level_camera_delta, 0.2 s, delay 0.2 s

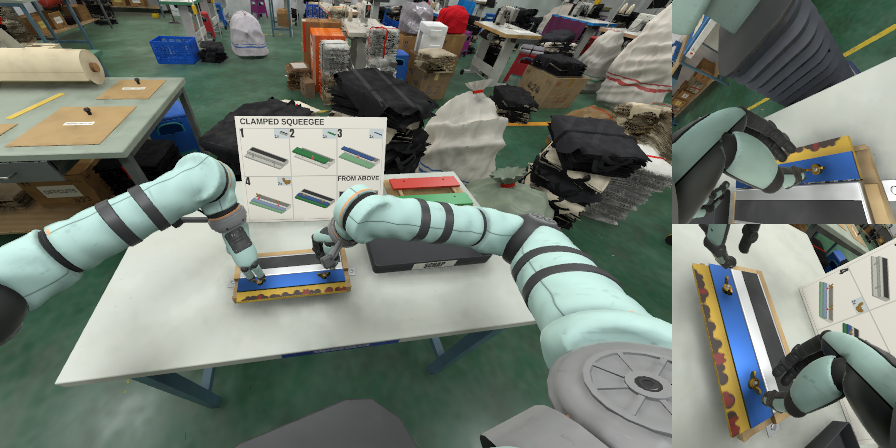R 1 459 308, 11 98 -15, -63 19 75, 17, tips 13 25 105, 18 55 105, 3 54 105. L -161 448 279, -4 98 19, -62 -18 76, 17, tips 13 -25 105, 18 -54 105, 4 -54 105. Base. Camera 564, 3 73 68, 100 -4 0

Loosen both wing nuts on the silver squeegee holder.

R497518500496504495499t500500500 L505529503501523513499t500500500i500500500m500500500 B500500500
